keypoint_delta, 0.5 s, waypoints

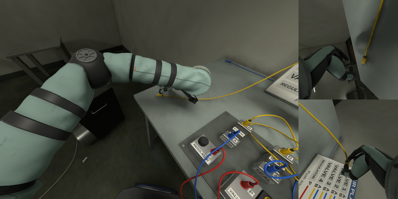R 503 154 287, 70 71 11, -16 0 99, 3, tips 15 27 90, 16 48 92, 5 38 52. L 34 329 355, -71 70 11, -15 0 -99, 12, tips 14 -22 90, 14 -57 92, 5 -37 62. Base. Head 9 33. Camera 381, -3 75 66, 100 4 0

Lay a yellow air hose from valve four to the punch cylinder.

R499500500500499505502499496t501507497i501493496m500500500 L500519499500500501500500501t500500500i500500500m500500500 B500500500
